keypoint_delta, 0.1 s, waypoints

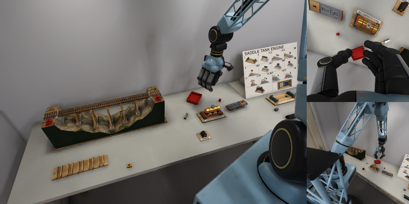R 300 561 805, 0 100 -1, -82 -1 -58, 30, tips 0 -28 175, 30 26 178, 0 25 178, -30 25 178. Camera 731, -2 65 76, 100 4 0

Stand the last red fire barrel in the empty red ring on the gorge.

R550522520505500503497501498t500500500i500500500m500500501r500500500
